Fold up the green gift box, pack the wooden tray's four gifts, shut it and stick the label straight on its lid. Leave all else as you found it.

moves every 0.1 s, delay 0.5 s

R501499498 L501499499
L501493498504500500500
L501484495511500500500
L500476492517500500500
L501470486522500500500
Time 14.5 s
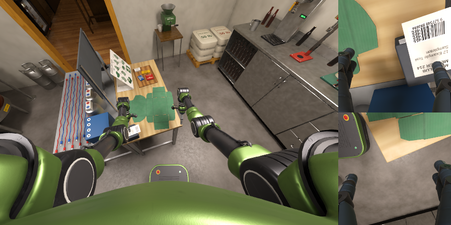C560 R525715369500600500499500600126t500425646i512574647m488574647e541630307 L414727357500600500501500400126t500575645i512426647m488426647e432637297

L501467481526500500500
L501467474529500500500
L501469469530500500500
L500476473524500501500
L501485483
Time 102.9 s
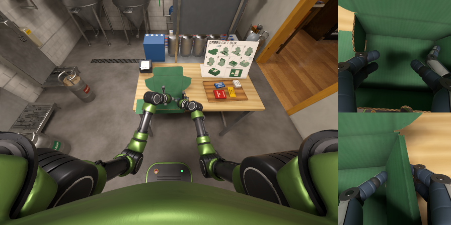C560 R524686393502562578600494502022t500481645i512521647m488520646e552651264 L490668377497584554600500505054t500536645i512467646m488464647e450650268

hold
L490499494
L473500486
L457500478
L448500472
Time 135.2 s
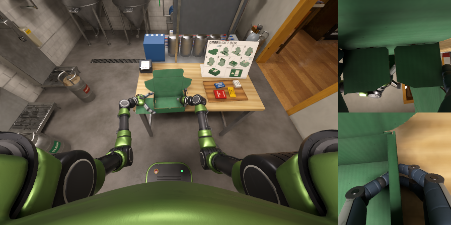C560 R526687394494574567600501508004t500492643i512512647m488512646e552650272 L471684381588546511496483598126t500588637i512413637m488411636e438649273

Rt500516492i500483493m500483493
Rt500512495i500487495m500487495
Rt500514493i500485494m500485494
Rt500517492i500483493m500483493
Rt500519490i500482492m500481492
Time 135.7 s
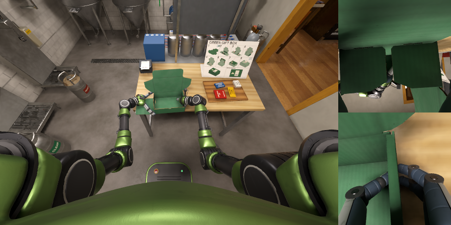C560 R526687394494574567600501508003t500491643i512512647m488512646e553650272 L471684381588546512496483598126t500603627i512398629m488397629e439649273

L500499499
Rm500482491 L498497499
L495495498
L489492498
L483489497502501500500
L475486496503502500500
L467484494504503501500
L462482492505503501500
L462481491505503501500
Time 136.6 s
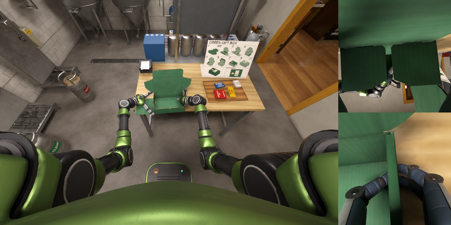C560 R526687394494574567600501508003t500491644i512512647m488512646e552650272 L470683381588546512496483598126t500603627i512398629m488397629e438649273

L472486492504502500500
hold
hold
hold
hold
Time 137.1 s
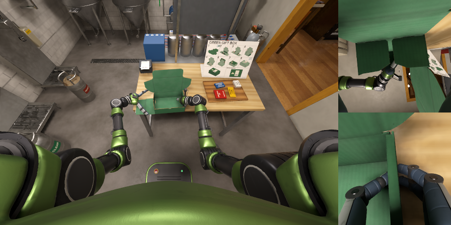C560 R526687394494574567600501508003t500491644i512512647m488512646e553650272 L458677379588546512499478598126t500603627i512398629m488398629e436649273

hold
Lt500496503i500503503m500504503
Lt500487510i500512509m500513509
Lt500479515i500522515m500522515
Lt500477515i500524515m500524514
Lt500483510
L500499499
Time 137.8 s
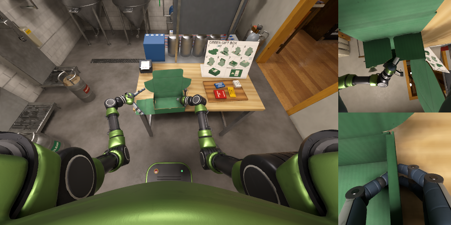C560 R526687394494574567600501508003t500491644i512512647m488512646e553650272 L453674378588546512500475597126t500603627i512398629m488398629e434648273

hold
Lt500499500
L500499499500500502500t500495500i500505500m500505501
R500501499502499501500 L496498496502503509500t500488500i500513500m500513501
R500501499503498502500 L492496493505506517500t500488500
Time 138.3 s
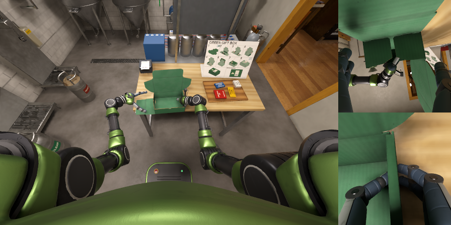C560 R526687394494574567600501508003t500491644i512512647m488512646e553650272 L453675378588546512500475597126t500576645i512424646m488425646e434648273

R500503499505498503500 L488496490506508523500t500489499i500510499m500510499
R501504499505499503500 L487495488507509526500t500490499i500510499m500510499
R501506499506500502500 L487495487507510527500t500489500i500511500m500510500
R501507499 L487495487507511527500t500488500i500512500m500512500
R501508499505500501500 L488496487508511527500t500487500i500512500m500512500
Ri500481491m500483493 L488496487508512527500t500488500i500512500m500511500
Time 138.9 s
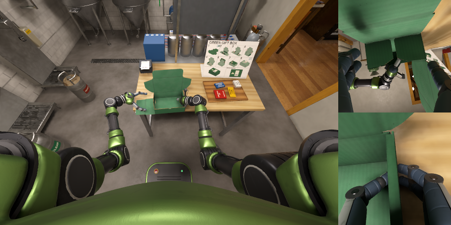C560 R526687394493573568600501509003t500491644i512512647m488512646e553650271 L451674377584553510505474596111t500565646i512437647m488436647e434648273

L489496486508512527500t500489500i500512500m500512500
L489495485507512526500t500496500i500503500m500503500
L489496484507512526500t500488498i500509499m500509499
L490497482507513526500t500498500i500501500m500501500
L491498481507513526500t500490499i500508499m500508499
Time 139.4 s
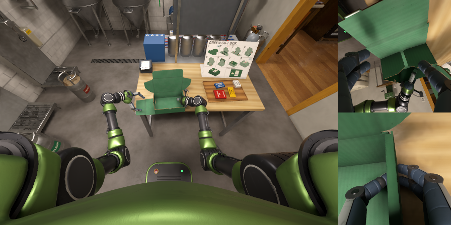C560 R526687395491571570600503509003t500491644i512511647m488512646e553650271 L445673373561579507529470591078t500548645i512453647m488452647e435649272

L491500481507514526500t500503501i500500501m500501500
L492501481507514525500
L493501481507514525500
L493502481507514525500i500499500
L494502482507514525500
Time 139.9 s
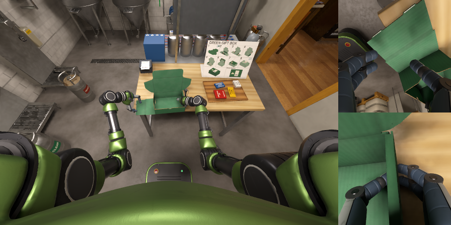C560 R526687395492572569600503509003t500491644i512511647m488512646e553650272 L439672366525596510556477579053t500534645i512464646m488464646e438651267

L495503482506514525500
L496504482506514525500
L496506482506515525500
L497507483506515525500
L497509487506515525500
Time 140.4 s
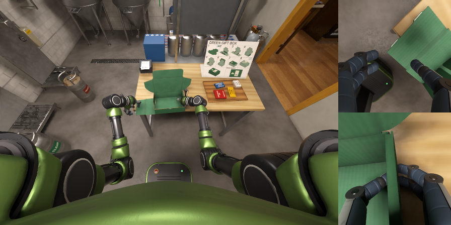C560 R526687395492572569600503509003t500491644i512511647m488512646e553650272 L435673358492598519576494564054t500537646i512465647m488465646e442652257

L498510491506514525500
L499512495505514525500
L500513497505514525500
L501516499505515525500
L502517500504514524500
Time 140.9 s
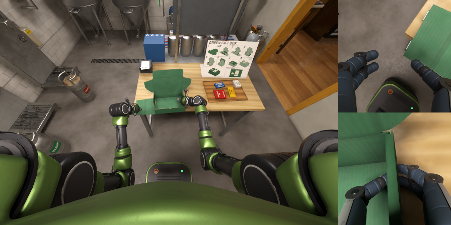C559 R526687395492572569600503509003t500491644i512511647m488512646e553650272 L432675351464588532586518548055t500537646i512464647m488465646e444653243

L502512500503510517500
hold
L501502500501502503500
hold
hold
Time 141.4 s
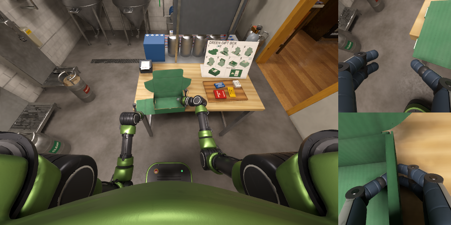C559 R526687395492572569600503509003t500491644i512511647m488512646e553650272 L431680350444568547583546533055t500537646i512464647m488465646e443652233

hold
hold
hold
L500500500
hold
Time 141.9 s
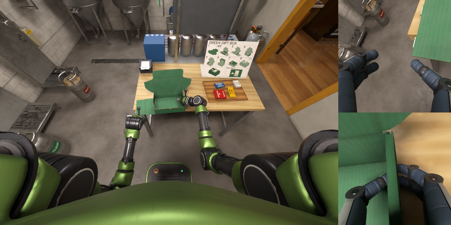C559 R526687395492572569600503509003t500491644i512511647m488512646e553650272 L431683350440560552579554528055t500537646i512464647m488465646e442651232

hold
L502520500504503505500
L503537500507505509500
L502539507508506509500
L500525516507505506500
L499509521
L499498519502502499500
L498483513501501492500
L498471507500500483500
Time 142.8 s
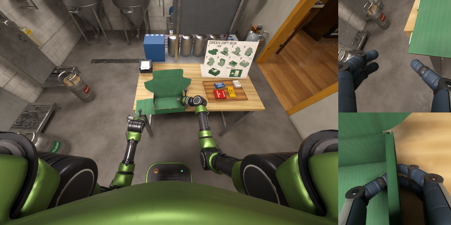C559 R526687395492572569600503509003t500491644i512511647m488512646e553650272 L432690351438555557577558528055t500537646i512464647m488465646e441651230

L498463503501500477500
L499463501502501475500
L501467501502501474500
L504472501502501474500
L506476501502500474500
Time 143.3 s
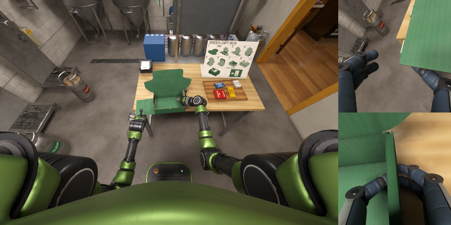C560 R526687395492572569600503509003t500491644i512511647m488512646e553650272 L431690358442554561580553528055t500537646i512464647m488465646e443652233

L508480501501500474500
L509481501501500474500
L510483501502501474500
L512485501503501474500
L514487501503501474500
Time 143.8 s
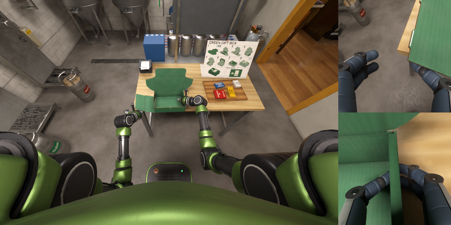C559 R526687395490572569599504510003t500491644i512512647m488511646e553650272 L432677358466570563594520528055t500537646i512464647m488465646e445652234

L516489502503501474500
L517489503504501474500
L519491505505501474500
L521493508507501475500
L523493517509502479500
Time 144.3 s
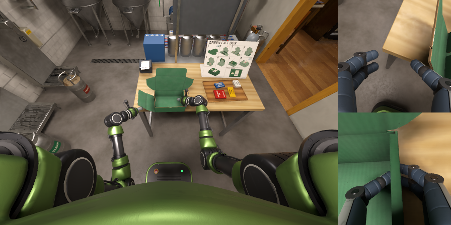C559 R526687395490572569599504510003t500491644i512512647m488511646e553650272 L437671359491575565595488527055t500536646i512464647m488465646e446652237

L523494527510502484500
L522493539510503492500
L521493546509503500500
L526492546508504506500
L533494540506505508500
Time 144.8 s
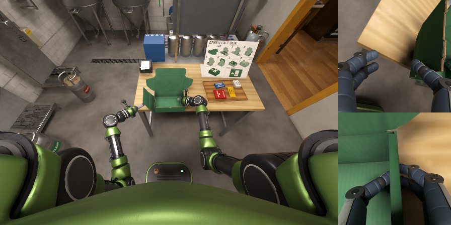C559 R526687395491572569599504509003t500491644i512512647m488512646e553650272 L445667361519569570585453523054t500536646i512464647m488465646e447652237

L541500529
L546508518
L541520508500501504500
L531527503500500508500t500502500
L521526501499500514500
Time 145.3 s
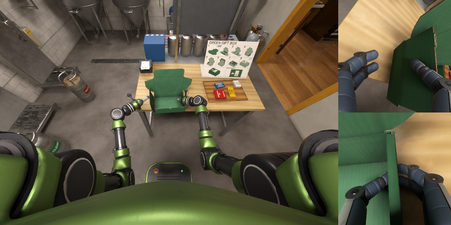C560 R526687395491572569600503509003t500491644i512512647m488512646e553650272 L456664379526558577584446512054t500536646i512464647m488465646e443653250

L514519501498500520500t500504500
L510512501497500524500
L508508501497500526500
L507508500497500526500
L506508500497500525500
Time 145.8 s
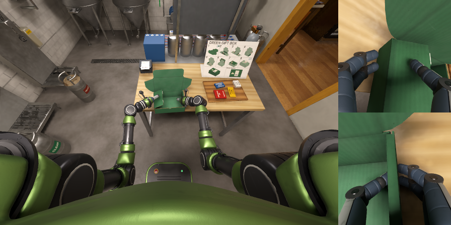C559 R526687395492572569600503509003t500491644i512512647m488512646e553650272 L470670384523559578587452510053t500535645i512464647m488465646e444653253

L504506500498500518500
Lt500499500
hold
hold
hold
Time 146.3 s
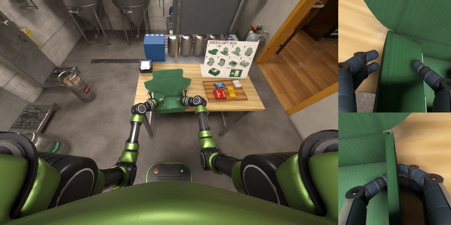C559 R526687395492572569600503508003t500491644i512511647m488512646e553650272 L474675384502566575598484511056t500538645i512464647m488465646e445653255

L499504505493501506500t500496501i500504500m500504501
L498508511487501510500t500495500i500505499m500505500
L497513515483501509500t500495500i500505500m500505500
L496516516481499505500t500495500i500505500m500505500
L495516514481499501500t500501500i500505500m500505500
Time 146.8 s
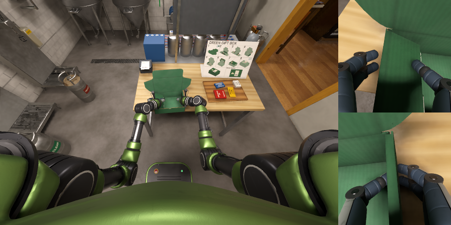C559 R526687395492572569600503508003t500491644i512511647m488512646e553650272 L474676384494567574599496511056t500538645i512464647m488465646e445652257

L495514512482499499500t500502500i500505500m500505500
L495512509487499499500i500505500m500505500
L496510506i500505500m500505500
L497508503i500505500m500505500
L497506502i500505500m500505500
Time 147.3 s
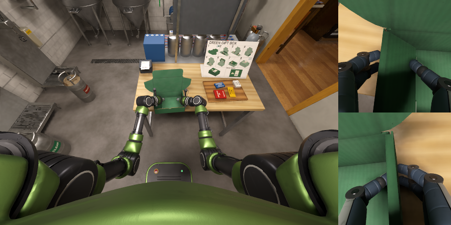C559 R526687395492572569600503508003t500491644i512511647m488512646e553650272 L473681388489579561599506510045t500533645i512470647m488471647e447651267

L497504501500500499500i500505500m500505500
L497502501i500505500m500505500
L496501500i500505500m500505500
L496500500i500505500m500505500
L496500500i500505500m500505500
